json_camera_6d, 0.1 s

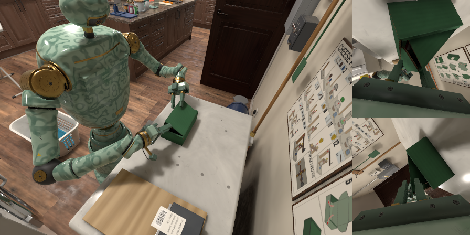R -40 47 743, 70 -30 65, -43 55 72, 19. L 5 -64 856, -8 95 -30, 83 -10 -54, 43. Base. Camera 656, 7 -71 -70
{"right": {"position": [-0.040, 0.047, 0.743], "rotation": [0.573, 0.780, -0.251, -0.430, 0.547, 0.718], "gripper": 0.019}, "left": {"position": [0.005, -0.064, 0.856], "rotation": [0.547, 0.292, 0.785, 0.833, -0.100, -0.543], "gripper": 0.043}, "base": [0.000, 0.000, 0.000]}

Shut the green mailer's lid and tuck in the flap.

{"right": {"position": [-0.073, 0.073, 0.698], "rotation": [0.571, 0.770, -0.285, -0.402, 0.565, 0.720], "gripper": 0.019}, "left": {"position": [-0.003, -0.059, 0.863], "rotation": [0.461, 0.292, 0.838, 0.877, -0.002, -0.481], "gripper": 0.054}, "base": [0.000, 0.000, 0.000]}
